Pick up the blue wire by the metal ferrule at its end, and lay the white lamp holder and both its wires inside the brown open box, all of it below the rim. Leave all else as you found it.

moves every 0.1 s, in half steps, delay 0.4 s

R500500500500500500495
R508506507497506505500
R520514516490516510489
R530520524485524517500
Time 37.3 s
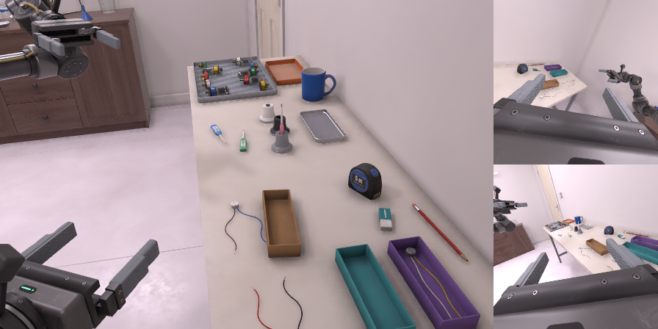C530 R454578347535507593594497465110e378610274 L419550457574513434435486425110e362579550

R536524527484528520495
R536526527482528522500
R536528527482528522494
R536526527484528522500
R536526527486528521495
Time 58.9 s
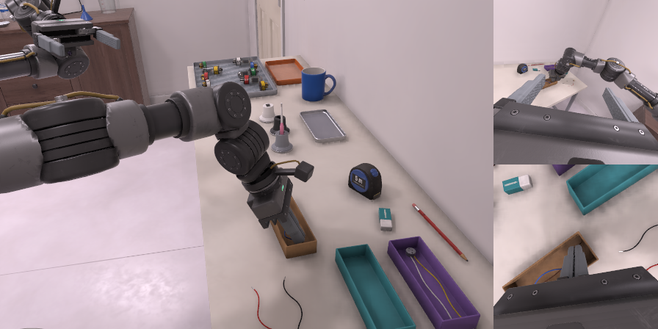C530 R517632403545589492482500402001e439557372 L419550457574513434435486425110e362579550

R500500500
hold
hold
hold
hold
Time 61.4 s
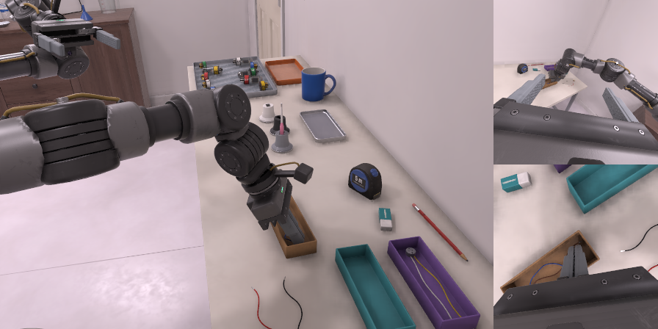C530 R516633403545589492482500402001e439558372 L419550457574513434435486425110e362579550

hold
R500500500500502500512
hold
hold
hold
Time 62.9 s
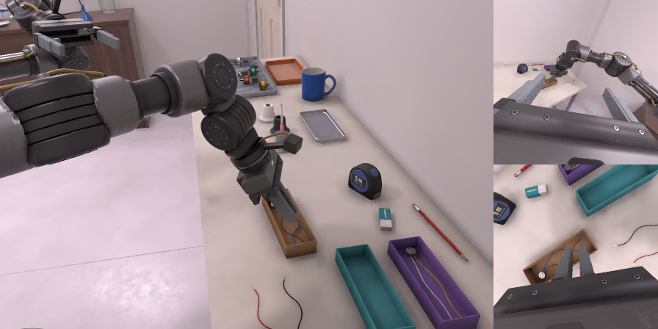C530 R512618407549587493486500401013e438549369 L419550457574513434435486425110e362579550

R492486512500496498540
R500500500500500500536
hold
hold
hold
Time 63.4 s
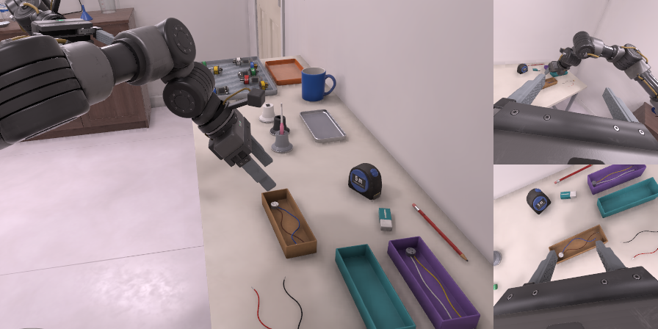C530 R504603417559581501502500400082e435537364 L419550457574513434435486425110e362579550

hold
hold
hold
hold
hold
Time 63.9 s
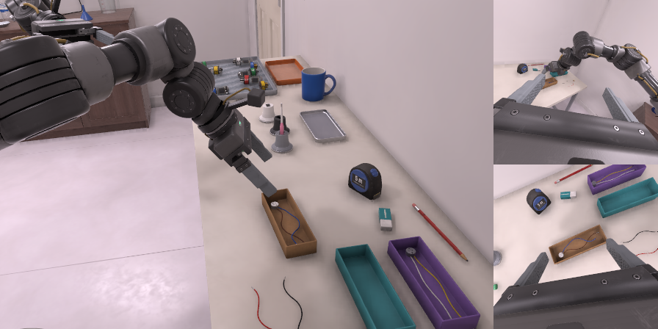C530 R504604417559581501502500400110e435537364 L419550457574513434435486425110e362579550

hold
hold
hold
hold
hold
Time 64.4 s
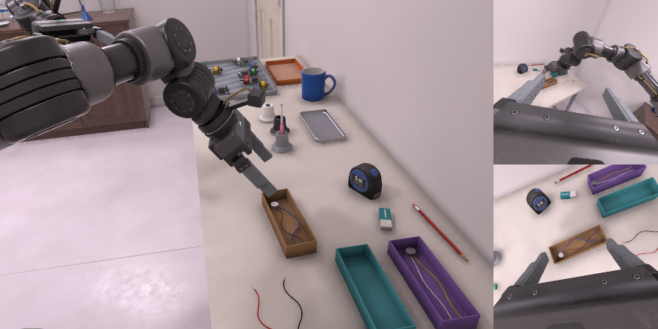C530 R504604417559581501502500400110e435537364 L419550457574513434435486425110e362579550

done
